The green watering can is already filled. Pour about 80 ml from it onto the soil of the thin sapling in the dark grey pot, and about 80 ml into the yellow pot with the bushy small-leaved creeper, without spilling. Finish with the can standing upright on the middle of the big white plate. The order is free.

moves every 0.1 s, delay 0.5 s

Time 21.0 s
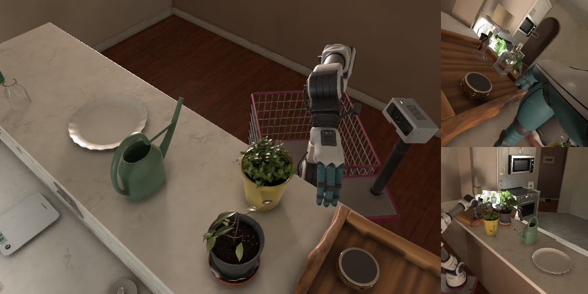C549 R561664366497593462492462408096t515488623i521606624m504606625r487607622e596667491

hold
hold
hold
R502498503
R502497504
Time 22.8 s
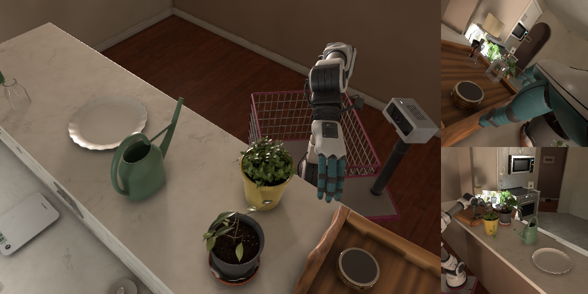C549 R560662366496592460491460409076t572535614i524628613m504626621r486619617e596667491

Rt503496503i497453509m500456516r502469516
Rt504495504i498452498m500449508r504450511
Rt504496502i499471493m500457497r503450498
Rt503498500m500477494r502468492
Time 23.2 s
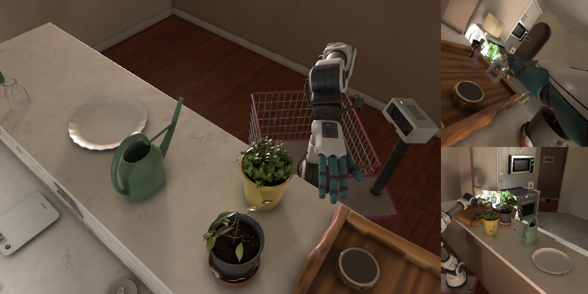C549 R560662366496592460491460409028t560602575i526638602m504652604r483644598e596667491

Rt502498501i500496498
Rm500495497r500495498
R501498502i499487493m500485491r501486493
R500493501498501500500i500493495m500491493r500493495
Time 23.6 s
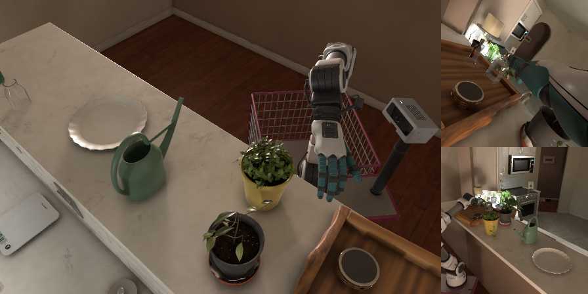C549 R560662366496592460491460409000t562598579i523587609m504602618r486601614e596667491

R499487500496502500500t498501499i500494496m500494496r500495496
R496477498493504500500t496502499i500496497m500495497r500496497
R492469497491506501500t495503499i500495497
R487461496488509501500t502499500i500498500m500497499r500497500
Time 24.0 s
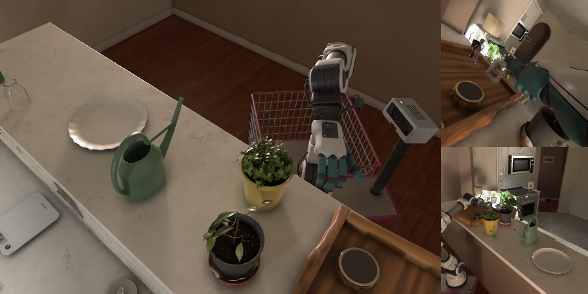C549 R560662366496592460491460409000t564595580i523580605m505585612r487578605e596667491

R483457496486510500500
R478457497485511500500r500500501
R475461498485512500500
R471465500486513500500
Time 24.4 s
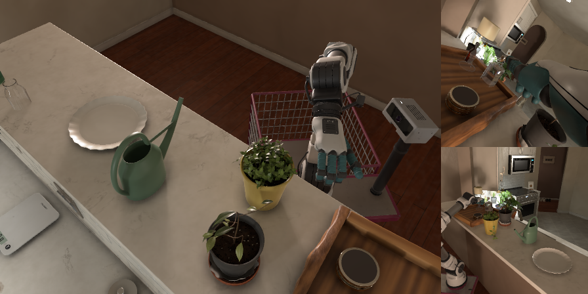C549 R559655364494589454488454412000t562597579i523570599m505573604r487568599e597666490

R467469502487514500500
R463474504488515500500
R460478504488515501500
R457482506489516501500
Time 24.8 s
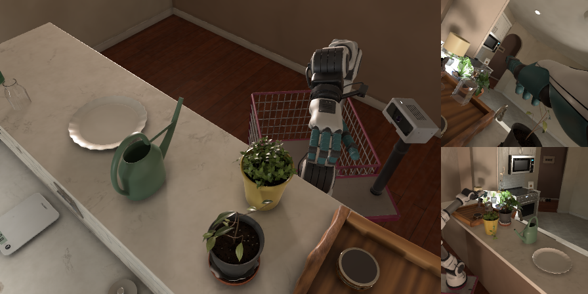C549 R549636361485577438474436427000t564595580i523569599m505571604r487567600e600665486

R454487507491516500500
R451491508492517500500
R449495509493518500500
R451498511494518499500
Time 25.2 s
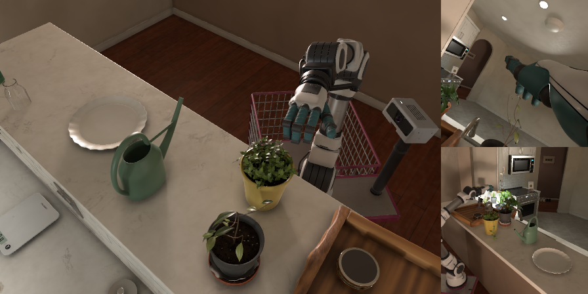C549 R533625362471565430461425446000t564595580i523569599m505571604r487567600e603663480

R450501512495518499500
R451504514496517499500
R451507515498518499500
R452509516499518499500
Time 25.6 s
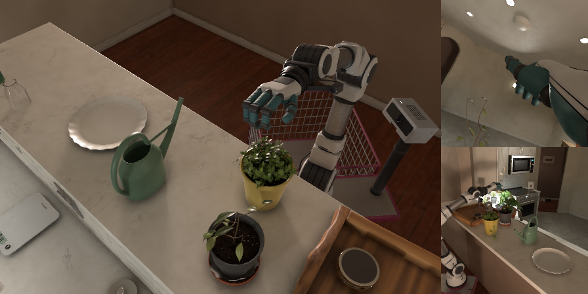C549 R514621364458558431451421463000t564595580i523569599m505571604r487567600e606660470

R453510517500518498500
R456512518500518498500
R458514519501518497500
R458516520502518497500
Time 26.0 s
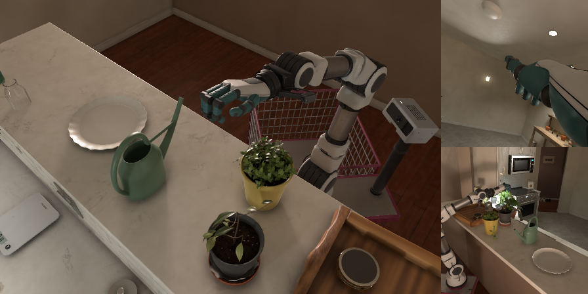C549 R492623369442555440443420482000t564595580i523569599m505571604r487567600e606658456

R460516521502518496500
R461519522503518495500
R462520523503518494500
R466520522503517493500
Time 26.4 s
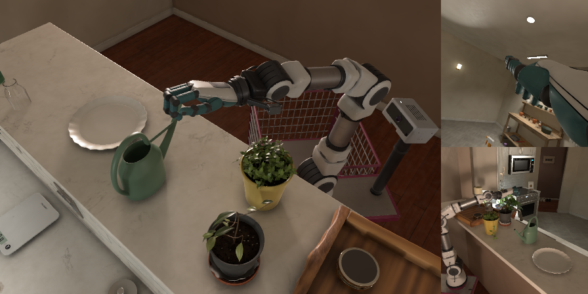C549 R472628376431557456437422497000t564595580i523569599m505571604r487567600e602657442

R469522520503516493500
R470525517503514492500
R471528514503513490500
R473530509502511490500
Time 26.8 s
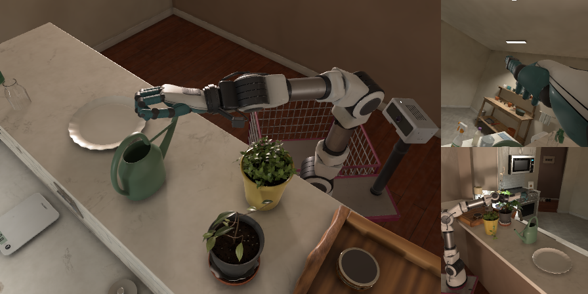C549 R455636385427564476433427510000t564595580i523569599m505571604r487567600e590656437

R478529503502508490500
R486521499501504493500
R492513497500501496500
R498505498
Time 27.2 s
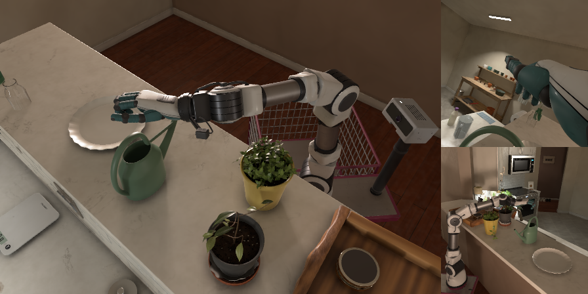C549 R441647393432573494428434523000t564595580i523569599m505571604r487567600e572657441

R500502500
R501499501
hold
hold
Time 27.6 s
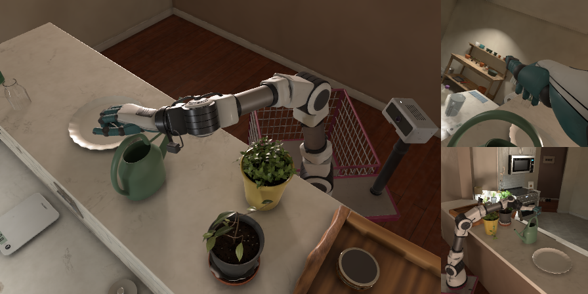C549 R433659393441581502423443529000t564595580i523569599m505571604r487567600e560660442

hold
hold
R502497502
hold
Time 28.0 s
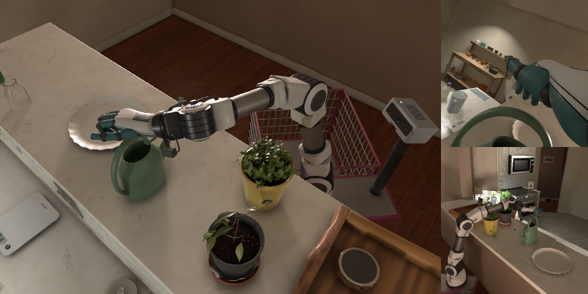C549 R432660393441581502423443529000t564595580i523569599m505571604r487567600e559660442

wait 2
R501499501
R501502501
R501504502
R501504503
R500503502
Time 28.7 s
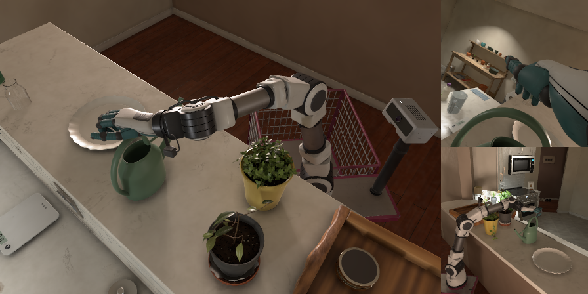C549 R433660393441581502423443529000t564595580i523569599m505571604r487567600e559660442

R500503501500499500500
R501504501
R502504502
R502504502
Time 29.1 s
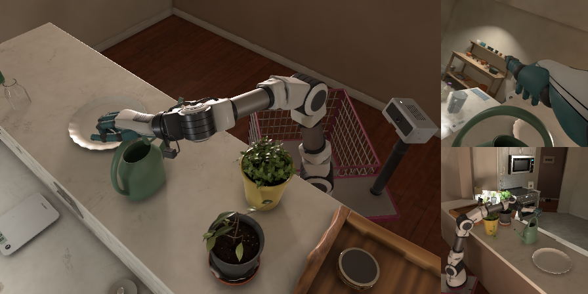C549 R432661393441581502423443529000t564595580i523569599m505571604r487567600e560660442

R501503502
R501503501
R501504501
R502504501
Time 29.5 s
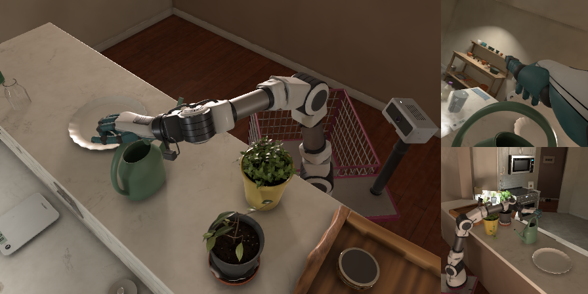C549 R432663393441581502423443528000t564595580i523569599m505571604r487567600e561660442

R502503502
R502503502
R501504502
R501504502
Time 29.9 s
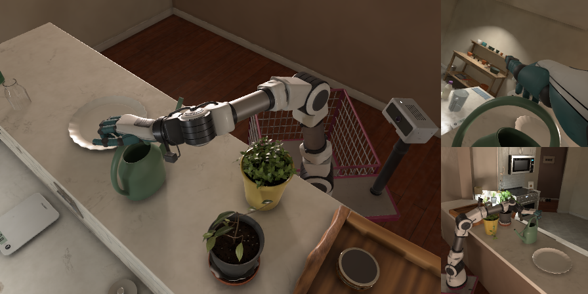C549 R432666393441581502423443528000t564595580i523569599m505571604r487567600e561660442

R501503502
R502503502
R502504501
R501504501
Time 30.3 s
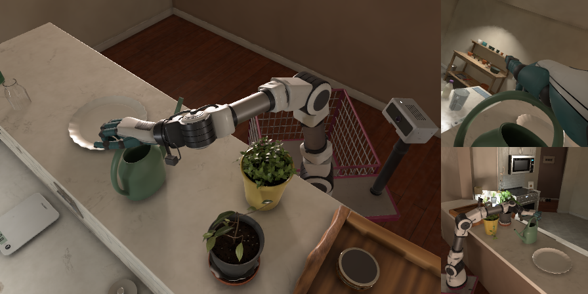C549 R432668393441581501423443528000t564595580i523569599m505571604r487567600e562659442

R501504501
R501504502
R502503502
R501504502
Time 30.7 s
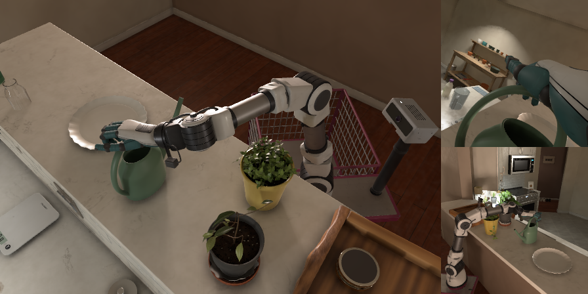C549 R432670393441581502423443528000t564595580i523569599m505571604r487567600e563659442

R501504501
R501498501
hold
R501497502
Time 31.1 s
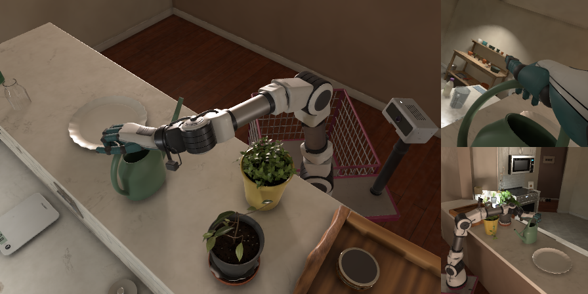C549 R432673393441581501423443528000t564595580i523569599m505571604r487567600e563659442

hold
hold
hold
R501498501i499491491m500489490r501490490
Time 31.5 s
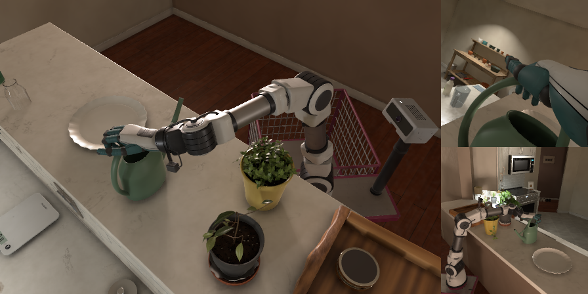C549 R432673393442581502422444528000t564595580i523569599m505571604r487567600e563659442

hold
Ri500492490m501490489r500491490
Ri500494490m501493489r500493489
Ri500494490m500494489r500494489
